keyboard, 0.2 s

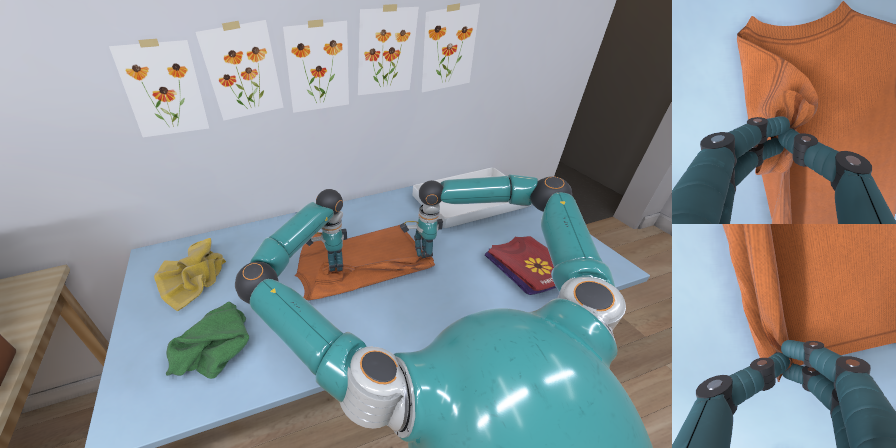R 238 792 860, -1 100 0, -11 0 99, 0, tips 0 -3 141, 12 6 144, -12 5 143. L -49 760 793, 0 100 1, -15 -1 99, 0, tips 0 4 141, 12 -3 143, -12 -7 144. Base. Camera 843, -4 60 80, 100 6 0

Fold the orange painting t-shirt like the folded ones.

R> a1 f4 w6 e5 L> a4 f10 w13 e4
